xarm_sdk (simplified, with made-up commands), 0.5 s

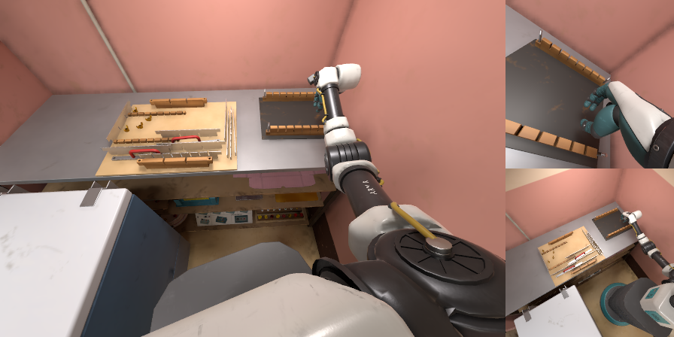R 629 -536 116, 4 1 -100, 91 -41 3, 25, tips 15 27 124, 23 67 126, 6 67 126, -10 40 66, -22 39 60. Base. Head -19 53. Camera 76 -30 609, 55 -20 -81, -33 -94 1
arm.set_servo_cartesian([629.3, -535.6, 115.8, 178.4, -1.6, 65.8])
arm.set_gripper_position(221)
arm.move_thumb(15.0, 26.8, 124.0)
arm.move_index(23.3, 66.6, 125.5)
arm.move_middle(6.4, 66.9, 125.6)
arm.move_ring(-9.9, 40.1, 65.5)
arm.move_little(-21.5, 38.9, 59.7)
base.move(0.0, 0.0, 0.0)
head.move(-19.4, 52.8)

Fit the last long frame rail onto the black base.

arm.set_servo_cartesian([575.1, -459.6, 115.1, 179.9, -0.2, 71.7])
arm.set_gripper_position(850)
arm.move_thumb(14.9, -12.3, 123.2)
arm.move_index(23.4, 102.7, 125.8)
arm.move_middle(6.4, 105.9, 125.8)
arm.move_ring(-10.0, 40.2, 65.7)
arm.move_little(-20.8, 38.9, 59.1)
base.move(0.3, -0.2, 0.0)
